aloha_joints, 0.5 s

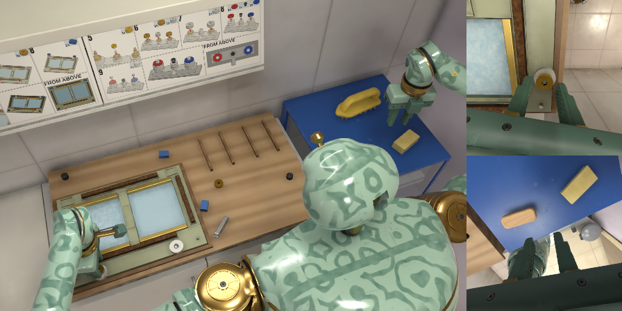R joints 130 76 -99 118 -122 131 11, 399 -366 1060, 0 0 -100, -25 -97 0, 28. L joints 94 101 -87 120 -123 104 -116, 338 485 919, 0 0 -100, -97 22 0, 35. Torso joints 265. Base. Camera -158 325 1938, 55 -21 -81, -35 -94 1
[1.635, 1.757, -1.519, 2.095, -2.154, 1.814, -2.026, 0.32, 2.276, 1.327, -1.728, 2.065, -2.126, 2.284, 0.184, 0.26, 0.265, 0.000, 0.000, 0.000]

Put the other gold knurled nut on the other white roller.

[1.648, 1.515, -1.434, 2.188, -2.195, 1.950, -1.198, 0.32, 2.277, 1.327, -1.728, 2.066, -2.126, 2.284, 0.184, 0.26, 0.265, 0.000, 0.000, 0.000]
